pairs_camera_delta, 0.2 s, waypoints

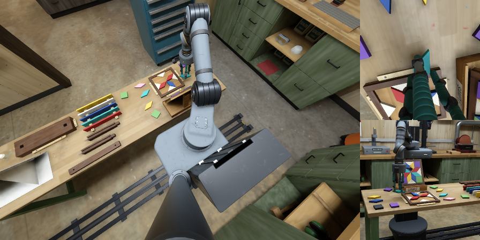R 43 -370 974, 0 36 93, 89 43 -17, 45. Base. Camera 839, 0 -36 -93

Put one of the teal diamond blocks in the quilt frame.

position x=-56 y=+7 z=-2 rotation rx=+0.0 ry=-1.4 rz=-3.7 grip=-6 | base forward=+0 left=+0 turn_left=+0.0
